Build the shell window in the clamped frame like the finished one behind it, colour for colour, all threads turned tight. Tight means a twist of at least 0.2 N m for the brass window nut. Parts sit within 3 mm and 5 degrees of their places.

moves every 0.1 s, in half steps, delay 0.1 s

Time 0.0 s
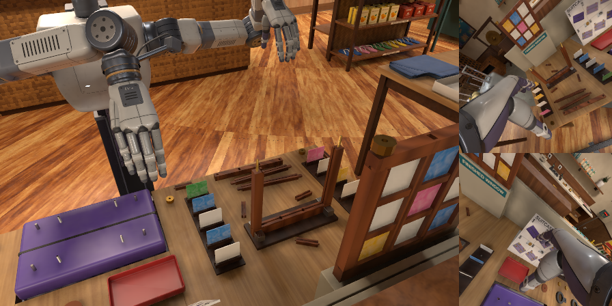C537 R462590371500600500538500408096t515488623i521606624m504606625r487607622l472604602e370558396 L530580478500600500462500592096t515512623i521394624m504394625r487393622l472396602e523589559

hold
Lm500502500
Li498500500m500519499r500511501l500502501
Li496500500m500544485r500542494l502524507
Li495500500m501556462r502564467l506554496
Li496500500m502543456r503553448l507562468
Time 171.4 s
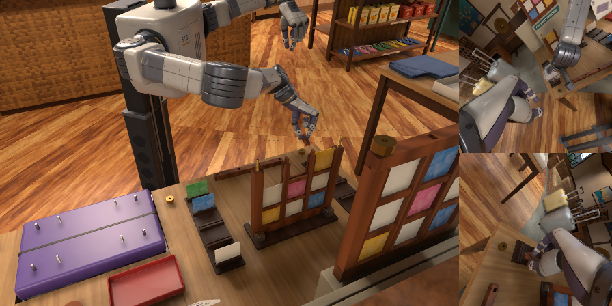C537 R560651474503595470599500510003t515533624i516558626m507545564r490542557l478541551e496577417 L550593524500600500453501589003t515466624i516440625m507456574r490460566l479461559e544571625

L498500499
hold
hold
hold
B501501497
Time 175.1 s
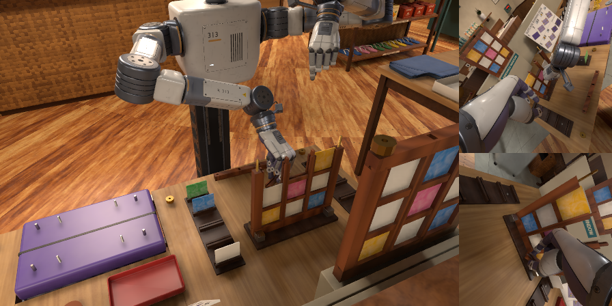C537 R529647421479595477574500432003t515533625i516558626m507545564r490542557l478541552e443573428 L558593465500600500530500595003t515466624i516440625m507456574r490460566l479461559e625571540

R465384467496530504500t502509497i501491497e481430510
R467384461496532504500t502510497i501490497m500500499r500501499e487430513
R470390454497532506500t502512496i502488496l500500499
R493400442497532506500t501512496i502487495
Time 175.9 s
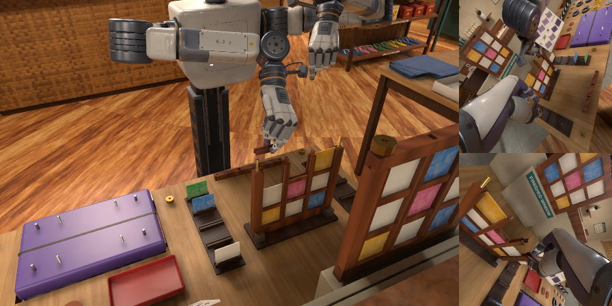C537 R524611402465593485541501409003t515533624i516558625m507545563r490543556l478541551e447557432 L558593465500600500530500595003t515466624i516440625m507456574r490460566l479461559e625571540

R515510469498508502500t501507498i501494498m500500501l501500501
R507508483r500500501
Rm500500502
Rt500506498
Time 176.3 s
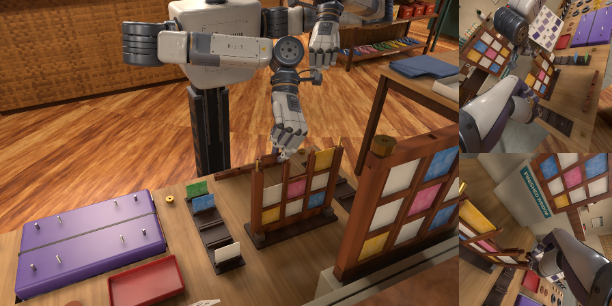C537 R526612397464592486538501407003t515534624i516558625m507545564r490543557l478541552e451558432 L558593465500600500530500595003t515466624i516440625m507456574r490460566l479461559e625571540

hold
R500500500
R502504500498500500500
R502510500494498500500e502496502
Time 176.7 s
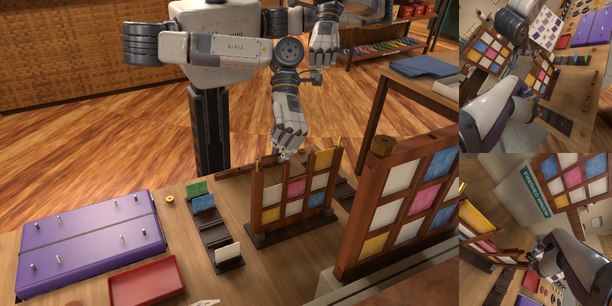C537 R526612397464592485538500408003t515533624i516558625m507545565r490543557l478541552e451558432 L558593465500600500530500595003t515466624i516440625m507456574r490460566l479461559e625571540

R502518502494498501500
R500518500
R500516500
R502514500
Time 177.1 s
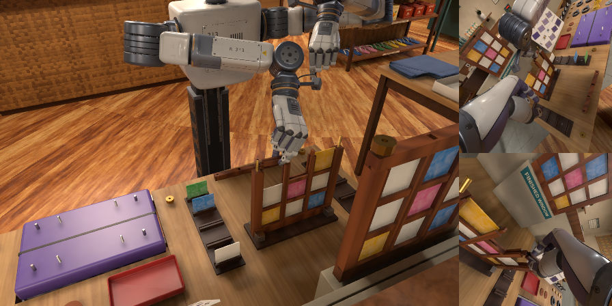C537 R527615397464591482539497408003t515533624i516558625m507545565r490543557l478541552e452559432 L558593465500600500530500595003t515466624i516440625m507456574r490460566l479461559e625571540

R502510500
R502508500
R502504500
hold
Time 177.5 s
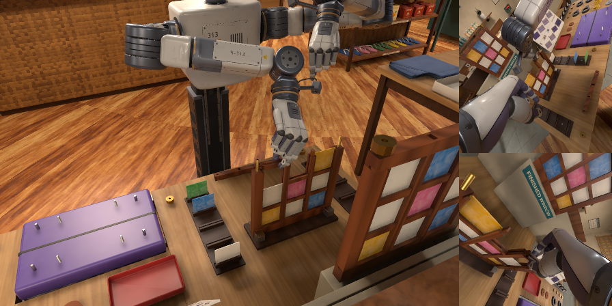C537 R527617397464591482539498408003t515533624i516558625m507545565r490543557l478541552e452560432 L558593465500600500530500595003t515466624i516440625m507456574r490460566l479461559e625571540

hold
R500500500
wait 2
R500500500498502498500
R500500500496504498500
hold
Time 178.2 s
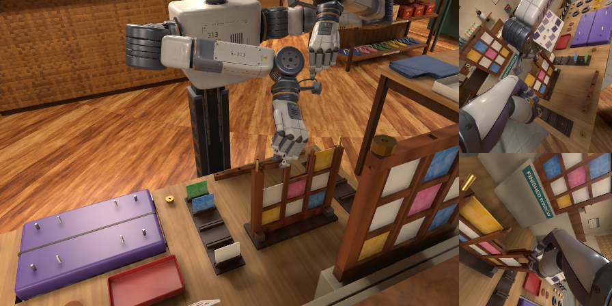C537 R527617397464592482538496407003t515533624i516558625m507545565r490543557l478541552e452560432 L558593465500600500530500595003t515466624i516440625m507456574r490460566l479461559e625571540

hold
hold
R498502500503500494500
R498506500505500490500
R496512498507502483500
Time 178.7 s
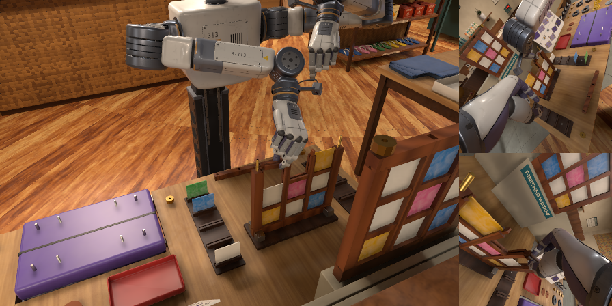C537 R527617397466592482537496407003t515533624i516558625m507545565r490543557l478541552e451560431 L558593465500600500530500595003t515466624i516440625m507456574r490460566l479461559e625571540

R496524498508500479500
R496554496
R496584498e493542491
R500578500e506530496
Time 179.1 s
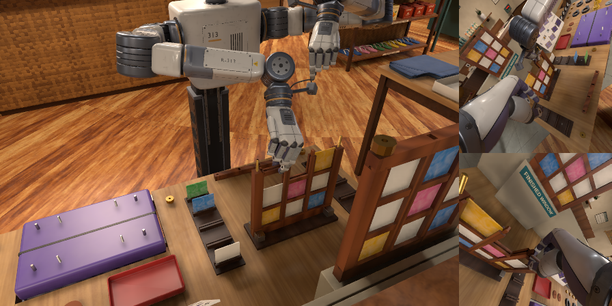C537 R527625397476596486537496407003t515533624i516558625m507545565r490543557l478541552e447567429 L558592465500600500530500595003t515466624i516440625m507456574r490460566l479461559e625571540

R502550500
R500520500
R498506500
hold
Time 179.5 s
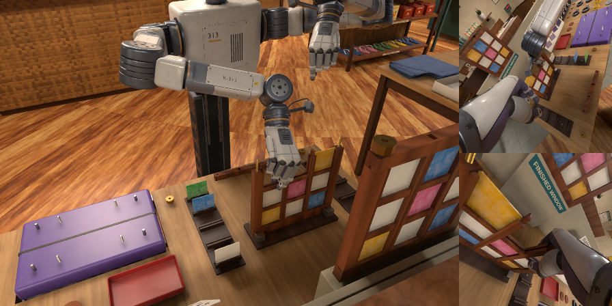C537 R527634397476596486537496407003t515533624i516558625m507545565r490543557l478541552e448569429 L558593465500600500530500595003t515466624i516440625m507456574r490460566l479461559e625571540

hold
hold
hold
Rt500503499i500496499
Rt500501500i500499500
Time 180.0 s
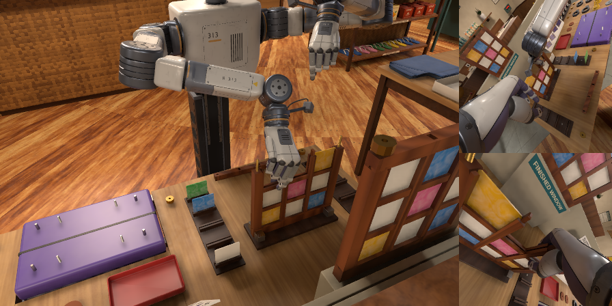C537 R527634397476596486537496407003t515533624i516558625m507545565r490543557l478541552e448569429 L558593465500600500530500595003t515466624i516440625m507456574r490460566l479461559e625571540

Rt500498500i500502500
Rt500496500i500504500
hold
Ri499504500
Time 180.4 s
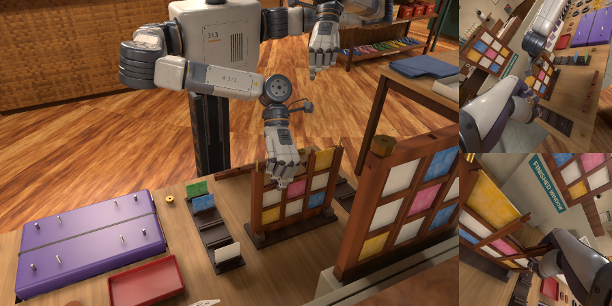C537 R527634397476596486537496407008t515530624i516561625m507545565r490543557l478541552e448569429 L558593465500600500530500595003t515466624i516440625m507456574r490460566l479461559e625571540

Rt501500500m500500502r500498503l500499502
Rm500499506r500499503l501497503
R500490500t500502500i500497499m499499509r500498508l500498507
R500466500t500506499i501492498m499499506r500499505l500499505
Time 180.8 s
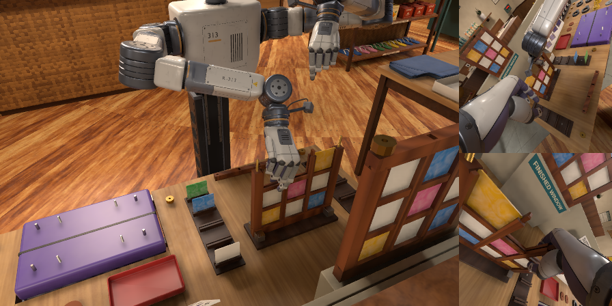C537 R527634397476596486537496407009t515530624i515564625m507544570r490541561l479539555e448569429 L558593465500600500530500595003t515466624i516440625m507456574r490460566l479461559e625571540

R495440490t500501500i500498500m500500504r500499505l500500504
R484418471502500500500t501505499i501495499m500500499r500500501l501500500
R479424444t500499501i500503501m500500501r500500501l501500501
R489452413t500503499i500498499m499500500e494486502
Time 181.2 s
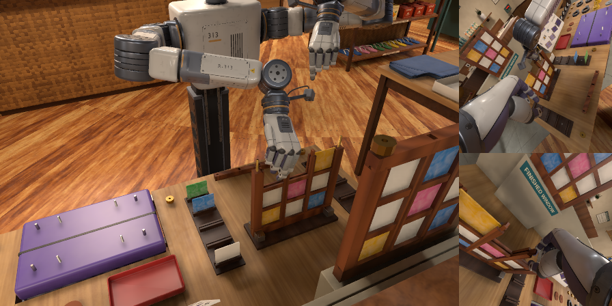C537 R524620392476596487537497407002t515534623i516558624m506543573r490540565l479539559e444564430 L558592465500600500530500595003t515466624i516440625m507456574r490460566l479461559e625571540

R486494399502500500500t499498501i499504501m500500501l500500501e504508498
R464524403502498500500e480518496
R434546425
R411560449502498498500t500499500
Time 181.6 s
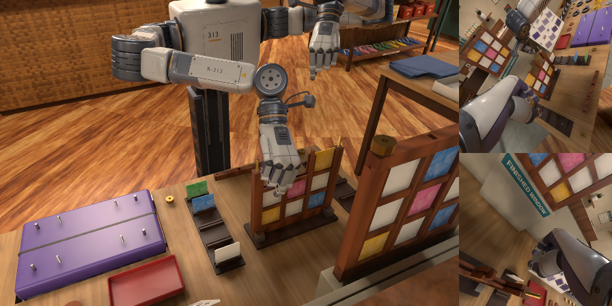C537 R518622374476596488537498407005t515532624i515561625m506544574r490540566l479539560e441566429 L558593465500600500530500595003t515466624i516440625m507456574r490460566l479461559e625571540

R409572471
R421588487502500500500
R442602499e456540500
R456612508502500500500e466544501
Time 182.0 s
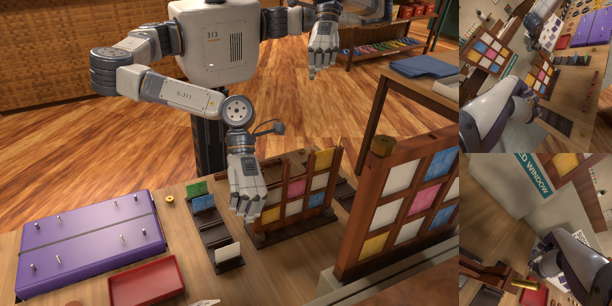C537 R502638371476597490538499407006t515532624i515562625m506544574r490540566l479539560e428574428 L558592465500600500530500595003t515466624i516440625m507456574r490460566l479461559e625571540

R471602512e482542500
R481578512
R491546507500500500500
hold
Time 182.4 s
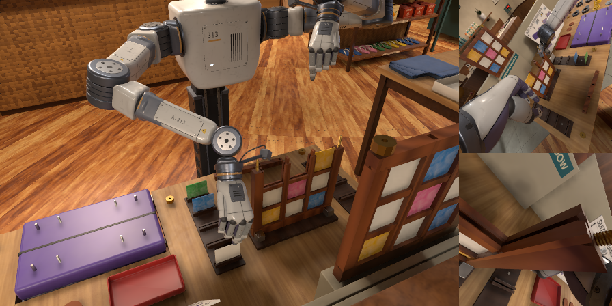C537 R498654372477597490538500407006t515532624i515562625m506544574r490540566l479539560e426581428 L558592465500600500530500595003t515466624i516440625m507456574r490460566l479461559e625571540

hold
hold
R500500500
R500502500
R500516500
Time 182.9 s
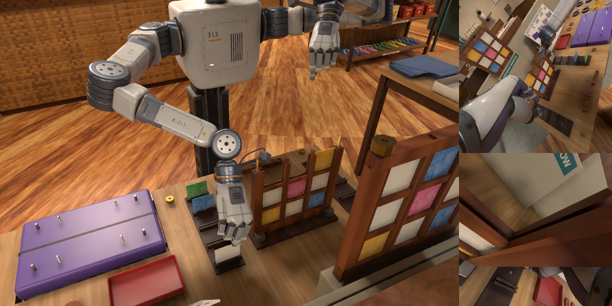C537 R498655373477597490538500407006t515532624i515562625m506544574r490540566l479539560e426581428 L558593465500600500530500595003t515466624i516440625m507456574r490460566l479461559e625571540

R500532500
R500538500
R500530500500498502500t500504500i500496500
R500516500
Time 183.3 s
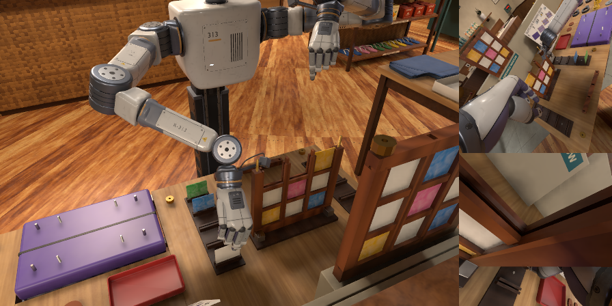C537 R498660373477597490538500407006t515532624i515562625m506544574r490540566l479539560e427585428 L558593465500600500530500595003t515466624i516440625m507456574r490460566l479461559e625571540

Rt500504500i500495500
Rt500504500i501495500
Rt500504500i501495500
R500502500i501495500
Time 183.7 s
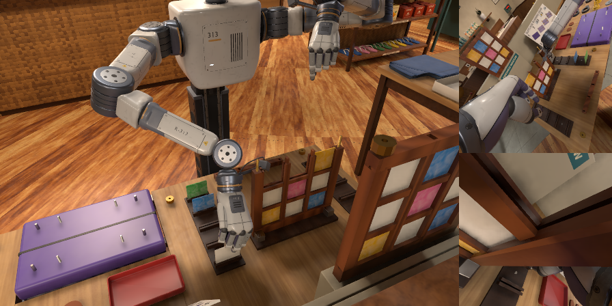C537 R498662373476597490538500408000t515537624i516556626m506544574r490540566l479539560e427585428 L558593465500600500530500595003t515466624i516440625m507456574r490460566l479461559e625571540

Rt500504500i500495499
Rt500502500i500497499
R498490500t501504499i501496499
R498468500t501508497i501492497m500500497r500500498l500501498
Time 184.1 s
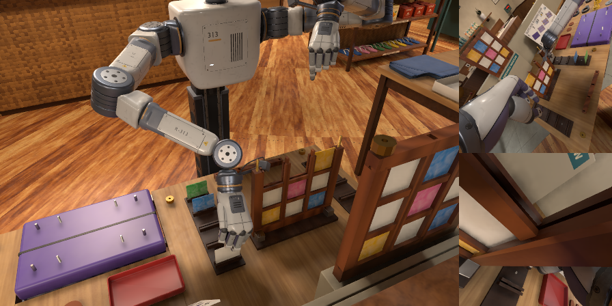C537 R498662373476597490538500408000t515539625i516553626m506544574r490540566l479539560e427585428 L558593465500600500530500595003t515466624i516440625m507456574r490460566l479461559e625571540

R502436500498502498500t501511496i502488496r500500497l501500497e490464501 Le500500500
R510406503496504496500i502488495m500500497e494452500
R519386506494506497500t501511496m500500497r500500497l501501497e498442502
R525382510492506497500m500500497r500500497l501500497e500444504
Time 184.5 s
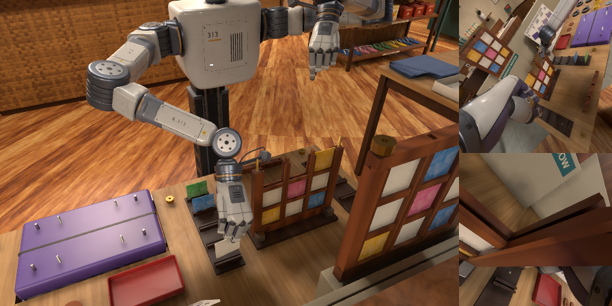C537 R499648373477597489537498407000t515540624i517552625m506544571r490540563l479539557e425577429 L558593465500600500530500595003t515466624i516440625m507456574r490460566l479461559e625571540

R531382511492504497500i502489496m500500497e512446503
R539388513492504497500m500500497r500500497l500500498e518448504
R548390520492506497500
R556396527492506497500m500500497r500501497l500501498
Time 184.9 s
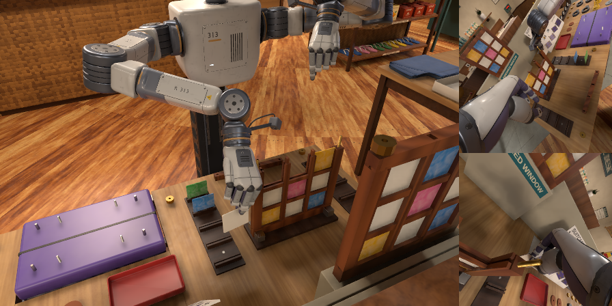C537 R506626375479596484534491406000t515540624i517552626m506544567r490540560l479539554e429567429 L558593465500600500530500595003t515466624i516440625m507456574r490460566l479461559e625571540

R563402537492506497500
R568414544494504499500m500500497l500501498
R571424556496504498500m500501498r499501498e563454511
R574432566498502500500e565454515
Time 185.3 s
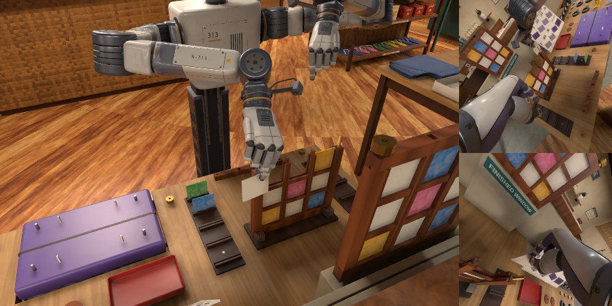C537 R518608383480596480530486406000t515540624i517552626m506544564r491541557l479541552e439559431 L558593465500600500530500595003t515466624i516440625m507456574r490460566l479461559e625571540

R562444567
R539462557
R511482541t502510497r500502499l500501500
R490498527
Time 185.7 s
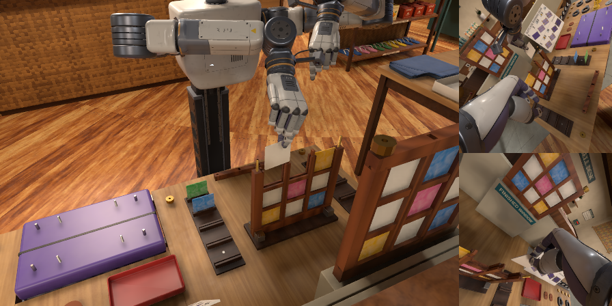C537 R528598395480596479529485406000t515540624i517552626m506545563r490542556l478541551e446553433 L558593465500600500530500595003t515466624i516440625m507456574r490460566l479461559e625571540

R483504517
hold
hold
hold
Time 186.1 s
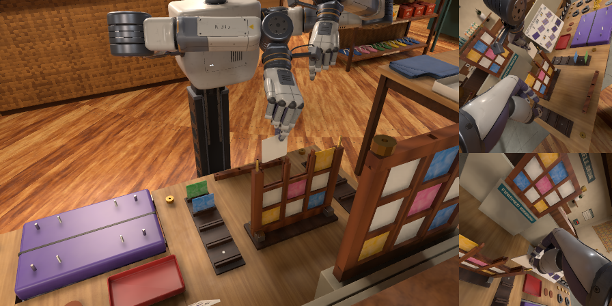C537 R526598398480596479529485405000t515540624i517552626m506545563r490543556l478542551e444553433 L558593465500600500530500595003t515466624i516440625m507456574r490460566l479461559e625571540

hold
hold
R500500500498502502500
R500500500496504504500
